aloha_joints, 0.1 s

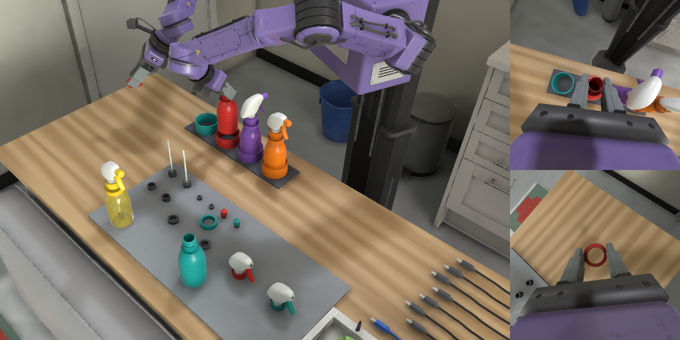R joints 108 39 63 101 37 82 67, 626 -197 173, 59 -21 -78, -34 -94 0, 41. L joints 121 6 43 81 20 -90 87, 424 -19 181, -57 -29 -77, -46 89 0, 26. Torso joints 808. Base. Camera 838 1070 945, -31 -68 -67, -91 42 0
[2.103, 0.099, 0.752, 1.405, 0.352, -1.564, 1.516, 0.28, 1.891, 0.678, 1.107, 1.762, 0.653, 1.423, 1.173, 0.44, 0.808, 0.000, 0.000, 0.000]

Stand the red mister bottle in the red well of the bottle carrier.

[2.085, 0.094, 0.750, 1.402, 0.346, -1.547, 1.499, 0.24, 1.891, 0.678, 1.107, 1.762, 0.653, 1.423, 1.173, 0.40, 0.808, 0.000, 0.000, 0.000]
